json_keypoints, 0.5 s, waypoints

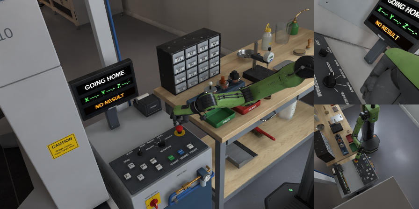R 567 -523 992, 21 -28 -94, 61 -71 35, 0, tips 21 45 80, 17 48 125, 6 44 74, -10 40 66. Camera 1161 380 1904, -40 -71 -58, -82 56 -12
{"arm": {"points": [541.2, -489.3, 1104.1, 560.6, -515.9, 988.3, 572.8, -530.1, 995.3], "thumb": [21.0, 44.6, 80.4], "index": [17.1, 48.2, 124.7], "middle": [6.2, 43.9, 74.2], "ring": [-9.7, 40.4, 65.8]}}

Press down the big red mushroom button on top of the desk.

{"arm": {"points": [539.8, -492.1, 1105.3, 559.3, -519.0, 989.6, 571.4, -533.3, 996.7], "thumb": [21.6, 44.7, 80.4], "index": [16.4, 48.1, 124.7], "middle": [6.0, 43.6, 74.4], "ring": [-9.7, 40.4, 65.7]}}
